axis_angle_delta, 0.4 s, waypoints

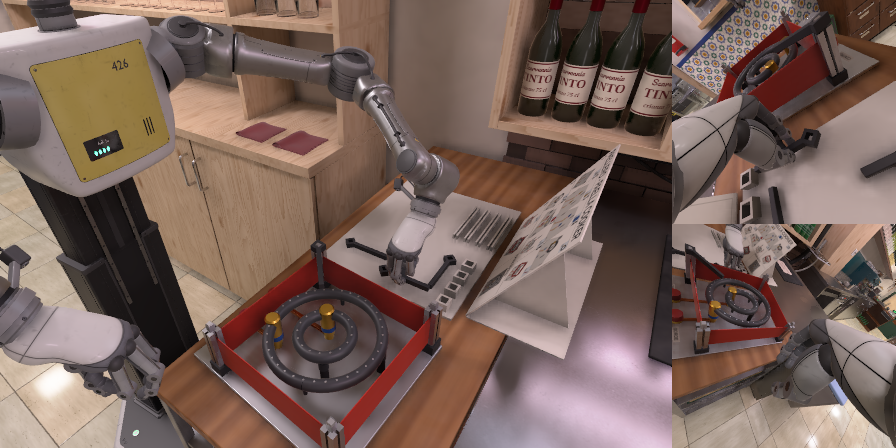R 487 -322 221, 0 0 -100, 85 53 0, 32, tips 15 27 134, 26 76 135, 7 75 135, -11 43 71. L 648 207 47, 0 0 -100, 9 100 0, 5, tips 16 -38 135, 26 -58 136, 7 -59 136, -12 -47 60. Base. Camera 895 -445 676, -43 69 -58, 86 50 -5

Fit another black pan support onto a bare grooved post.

right position: 0.0 0.0 0.0; gripper: 3.3; thumb: 0.0 -0.1 0.0; index: 0.0 0.1 0.0; middle: 0.0 0.1 0.0; ring: 0.0 0.0 0.0
left position: -0.6 -1.0 3.1; rotation: 0.02 0.10 1.00 1.3; gripper: 0.0; thumb: 0.1 -1.9 -0.6; index: -0.2 1.0 -0.4; middle: -0.1 0.7 -0.3; ring: 0.0 0.1 0.0
base: 0.0 0.0 0.0
